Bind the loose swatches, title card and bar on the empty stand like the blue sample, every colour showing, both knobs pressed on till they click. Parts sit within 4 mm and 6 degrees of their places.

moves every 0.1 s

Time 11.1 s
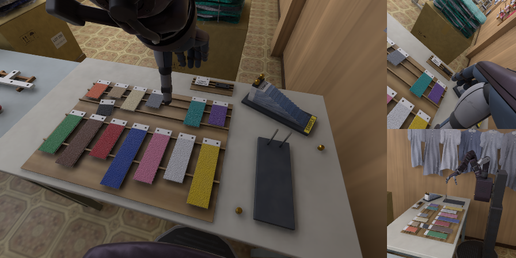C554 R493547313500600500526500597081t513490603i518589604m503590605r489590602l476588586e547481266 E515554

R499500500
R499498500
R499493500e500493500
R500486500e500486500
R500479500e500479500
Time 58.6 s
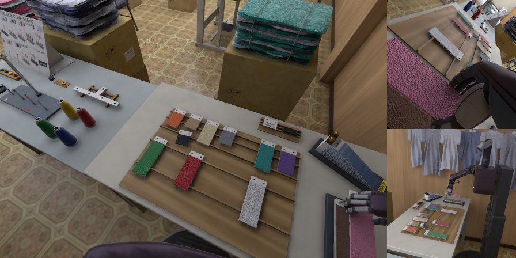C554 R618634275500600501410499543054t513506605i517572606m503572605r489573602l476569592e615559215 E515554

hold
R504500499499499499500t499511500i501494500r501498500
R508500497
R508501497
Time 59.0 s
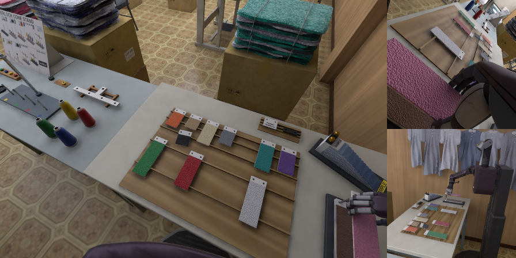C554 R620635274500600500409500542054t513506605i518572606m503572605r489573602l476569592e615560216 E515554

R505502498500499500500
R502504499
R500505500
R499506500
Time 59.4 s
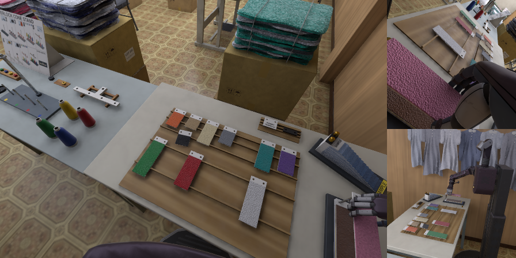C554 R621637274500600500409500542054t513506605i518572606m503572605r489573602l476569592e615562216 E515554

R498506500
hold
R499501500
hold
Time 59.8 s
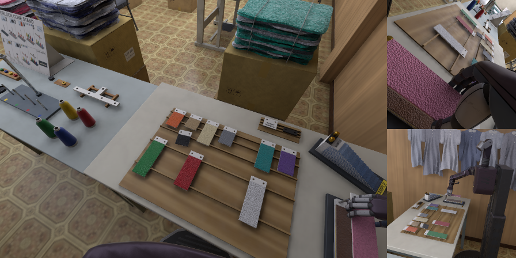C554 R621638274500600500409500542054t513506605i518572606m503572605r489573602l476569592e614563216 E515554

hold
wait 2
R499499501
hold
hold
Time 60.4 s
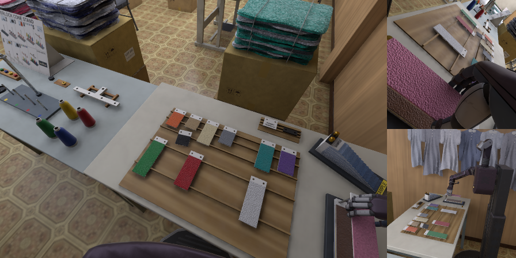C554 R621638274500600500409500542054t513506605i518572606m503572605r489573602l476569592e614563217 E515554

hold
R499502500
R499505500
R499511500
R499517500
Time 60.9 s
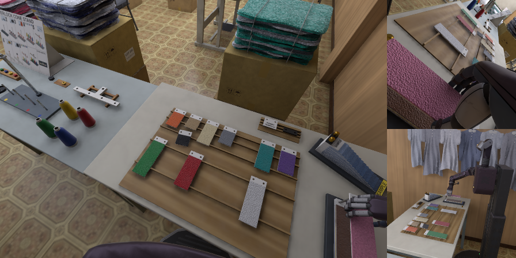C554 R621640274500600500409500542054t513506605i518572606m503572605r489573602l476569592e614565217 E515554

R499520500
R499521501
R499520500
R499520500
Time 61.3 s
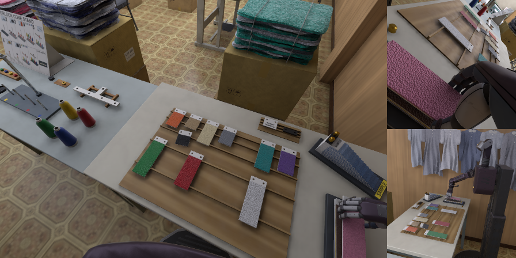C554 R621648274500600500409500542054t513506605i518572606m503572605r489573602l476569592e613572219 E515554

R499517500t499512499i499495500m501496500
R499513500
R499507500
hold
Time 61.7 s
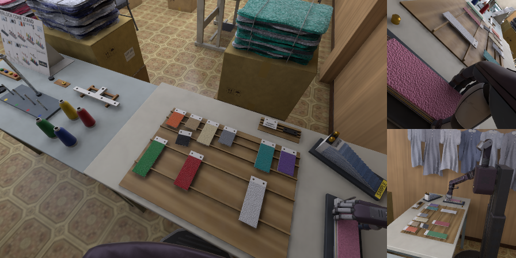C554 R621654274500600500409500542054t513506605i517572606m504573605r489573602l476569592e611576221 E515554

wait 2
R499499500t499506500i500497500m500498500r500499500
R499498500t500499500i500499500m500499500r500499500
Rt500498500i500502500m500502500r500502500l500502500
R499496501t500496500i500505500m500505500r500505500l500505500
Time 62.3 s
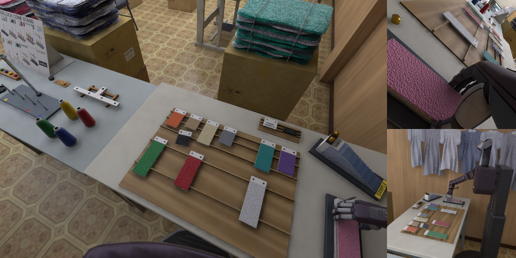C554 R621654274500600500409500542057t513504605i517573606m504573605r489573602l476569592e611576220 E515554

R499489501t500490500i500511500m500512500r500511500l500510498
R498482501r500510500l501510497
R490481503m499506500l500509496
R479485508t500499500
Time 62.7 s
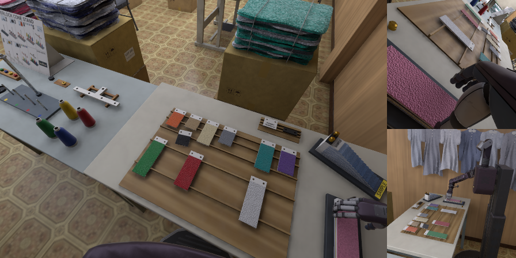C554 R620648274500600500409500542077t513494605i517584606m504584606r489584602l477581590e613571219 E515554

R464491514e503489498
R452494519
R445496522
R444497523
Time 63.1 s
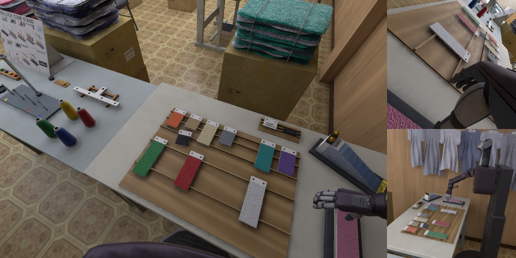C554 R604646281501600500409501542077t513495605i517584606m503584606r489584602l477581589e613569218 E515554

R443498523
R443499522
R443499523
R444499523500501500500
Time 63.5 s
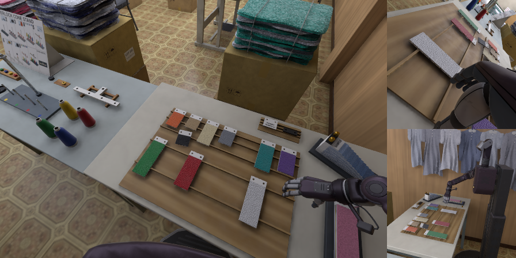C554 R581645290501600500409501542077t513495605i517584606m503584606r489584602l477581589e612576223 E515554

R443499523l500503499
R443500522
R443500522
R443500522
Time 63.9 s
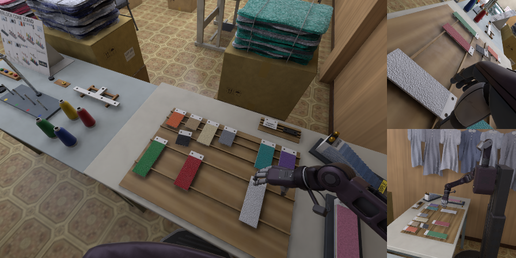C554 R559645299501600499409501542077t513495605i517584606m503584606r489584602l477584588e607587232 E515554

R443500523
R443501523
R444501522
R444501522501501501500
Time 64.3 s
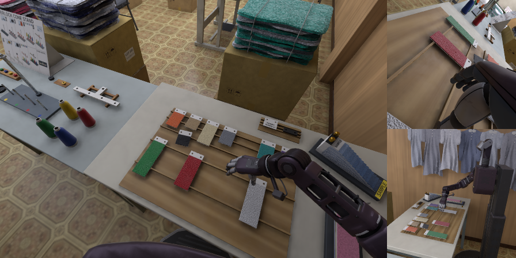C554 R537646307501600499409501542077t513495605i517584606m503584606r489584602l476584588e596598246 E515554

R444501522
R444502522
R444502522
R443502522
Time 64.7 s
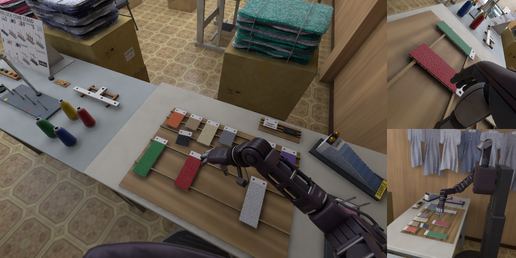C554 R515647316500600500410500543077t513495605i517584606m503584606r489584602l477584588e581606259 E515554

R443502522
R444503521
R444503522
R443504522
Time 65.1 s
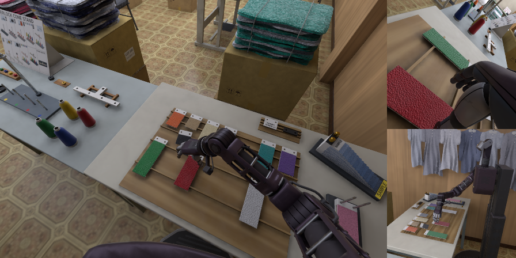C554 R493648325500600500410500543077t513495605i517584606m503584606r489584602l477584588e562609271 E515554

R443505522
R443506521e451488527
R444507521e455478530
R448509521e455472530
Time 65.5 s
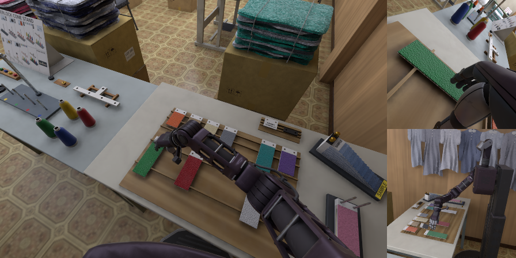C554 R471650333500600499410501543077t513495605i517584606m503584606r489584602l476584588e543604282 E515554

R459510517e460475521
R472511512e468482512
R486507506e483491505
hold
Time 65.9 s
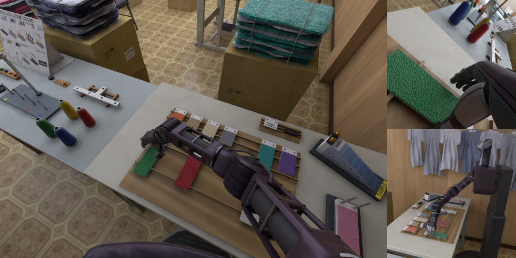C554 R459654338500600500410501543077t513495605i517584606m503584606r489584602l476584588e530596288 E515554

hold
R501500500500501500500
hold
hold
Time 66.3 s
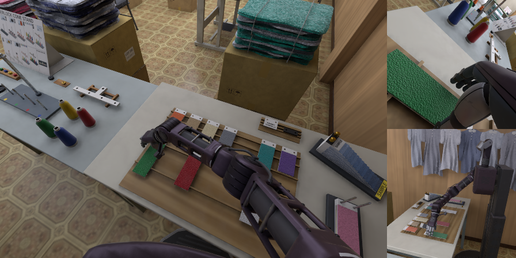C554 R459654339500600500410500544077t513495605i517584606m503584606r489584602l476584588e529596288 E515554

R499500499
hold
hold
R500500499
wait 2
R499507499t500511500i500489500m500489500r500489500l500492503e498499501
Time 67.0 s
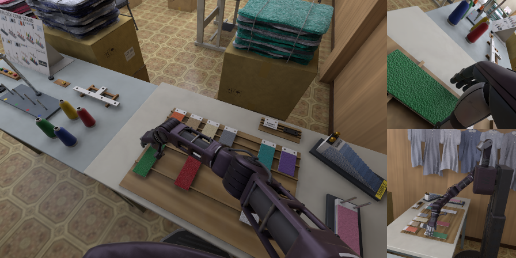C554 R458654339500600500410500544077t513495605i517583606m503584606r489584602l477584588e529596288 E515554

R499513499e497498501
R499511499t500509499i500490499m500489499r500489500l500493503e497497501
Rt500502499i500498499l500495502e500496502
Rt500499500i500501500m500500499r500495500l500494501
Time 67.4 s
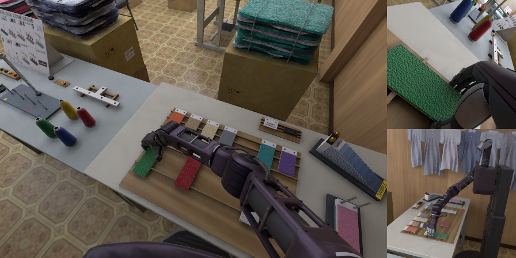C554 R458657338500600500410500544057t513504604i517573605m503572605r489572602l476575592e528595289 E515554

Rt500505500i500499500
Rt500510500i500496500m500498500r500499500
Rt500513500i500494500r500498500
hold
Rt500513500i500493500m500495500l500497500
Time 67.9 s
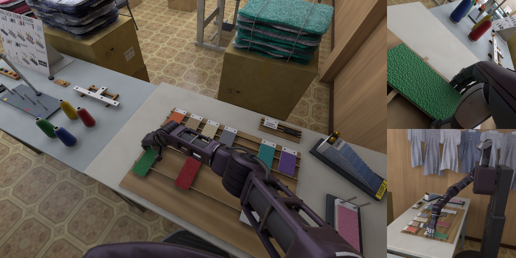C554 R458657338500600500410500544054t513506605i517572605m503572605r489572602l476569592e529595289 E515554

hold
hold
R505490498i500493500
R512479495
R527473489
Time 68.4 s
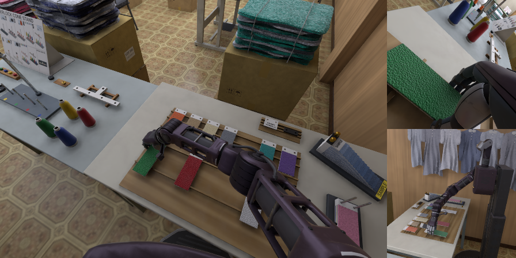C554 R461652337500600500410500544054t514505605i518572605m503572605r489572602l476568592e533595290 E515554

R540473483
R550477479
R553481478
R554485478e560495485
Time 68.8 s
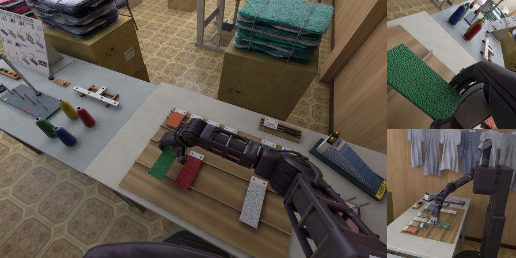C554 R480644330500600501410500544054t514505605i518572605m503572605r489572602l476568592e556595288 E515554

R555488478e557492482
R555490477e556491478
R555490477
R555491477
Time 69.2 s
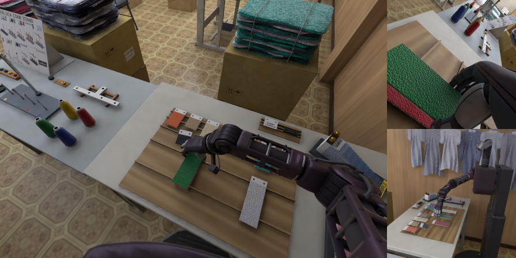C554 R502639321500600501410500544054t514505605i518572605m503572605r489572602l476568592e578592279 E515554

R555492477
R555493477t499513499
R555493478
R556494477
